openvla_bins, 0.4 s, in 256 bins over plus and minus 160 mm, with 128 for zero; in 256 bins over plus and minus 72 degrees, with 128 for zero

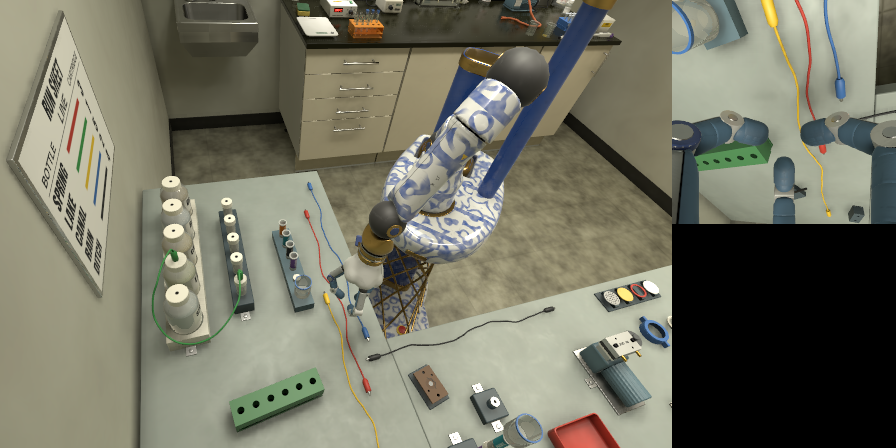R 30 182 882, -28 76 59, 86 47 -19, 29, tips 0 -22 133, 20 12 132, -19 11 132. Base. Camera 1706, 13 -66 -74

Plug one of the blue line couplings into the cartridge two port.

163 155 147 148 98 85 53 128 128 128 128 128 128 128 128 128 128 128 128
